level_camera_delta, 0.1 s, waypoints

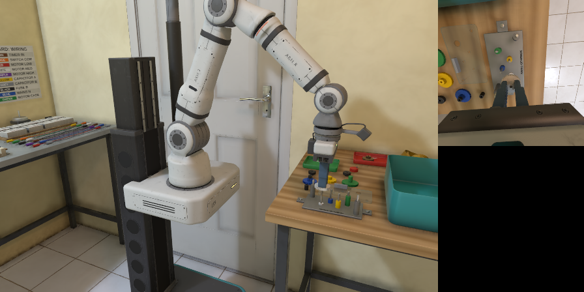R 274 341 765, 0 100 1, -44 0 -90, 14. Base. Camera 1236, -1 29 96, 100 2 0

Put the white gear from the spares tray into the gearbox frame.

R499503500500501500487 B500500500
